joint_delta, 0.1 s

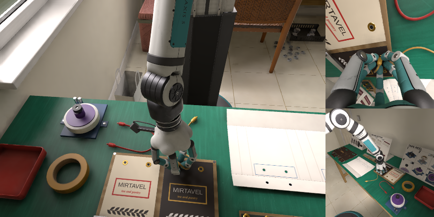R joints 22 66 85 -155 -23 31, 632 -183 43, 18 11 -98, -25 97 7, 20, tips 0 -18 146, 18 -6 146, 10 14 146, -11 15 147, -17 -6 146. Torso joints 854. Base. Camera 929 -216 615, -66 1 -76, 5 100 -3

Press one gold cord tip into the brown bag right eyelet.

R500500500500500500496t500503500i497501500m498497500r502497500l503501500 B500500500
